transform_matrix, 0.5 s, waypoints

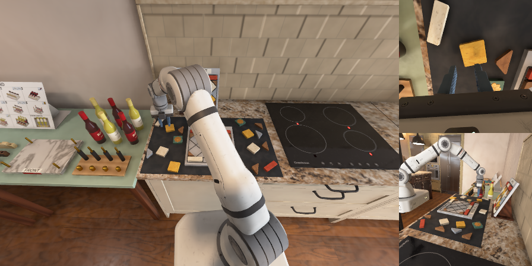R 642 285 972, 0 0 -100, 3 -100 0, 32. Base. Camera 2 144 1603, 66 -5 -75, -8 -100 0
matrix: 0.999 0.034 0.002 0.642 0.035 -0.999 -0.001 0.285 0.002 0.001 -1.000 0.972; gripper: 0.032
base: 0.000 0.000 0.000

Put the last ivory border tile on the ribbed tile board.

matrix: 0.911 -0.413 0.006 0.712 -0.413 -0.911 0.000 0.335 0.005 -0.002 -1.000 0.959
